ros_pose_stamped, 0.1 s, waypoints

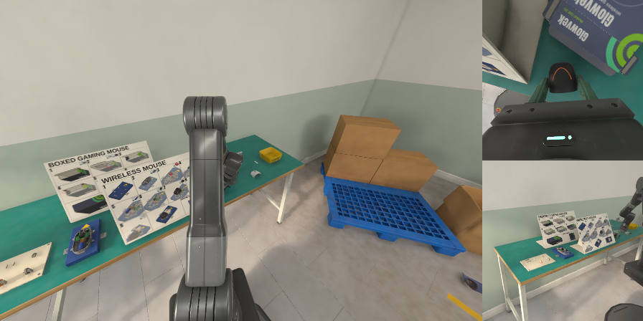R 570 -174 45, 28 20 -94, 57 -82 0, 56. Base. Head -20 34. Camera -84 -32 687, 77 -28 -57, -35 -94 0
pose: {position: {x: 0.5704, y: -0.1736, z: 0.0453}, orientation: {x: -0.940, y: -0.295, z: -0.165, w: 0.052}}
gripper: {position: 0.0560}
base: {forward: 0.0000, left: 0.0000, turn_left: 0.000}
head: {pan: -0.352, tilt: 0.601}

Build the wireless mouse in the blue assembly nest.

pose: {position: {x: 0.5681, y: -0.1681, z: 0.1447}, orientation: {x: -0.887, y: -0.427, z: -0.156, w: 0.075}}
gripper: {position: 0.0470}
base: {forward: 0.0002, left: -0.0008, turn_left: 0.000}
